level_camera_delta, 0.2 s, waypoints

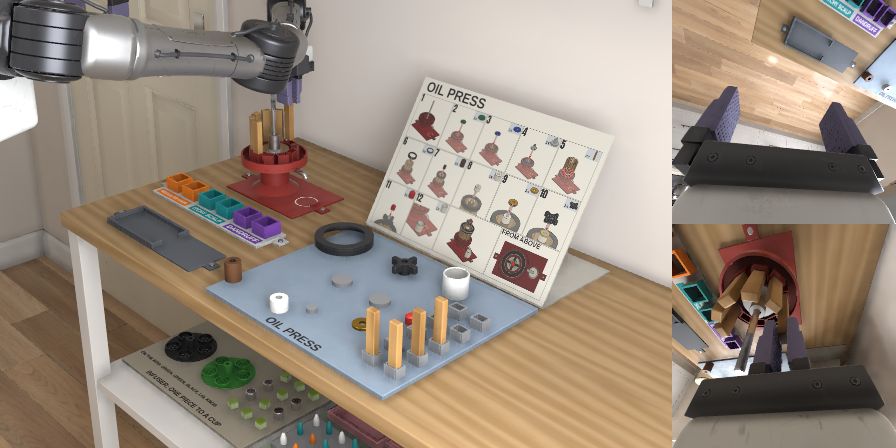R -93 646 1920, 0 100 0, 74 0 68, 11. L -421 449 1751, 0 100 0, 83 0 -56, 94. Base. Camera 837, 0 44 90, 100 -1 0

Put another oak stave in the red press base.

R502503499499499500489 L500500500 B500500500
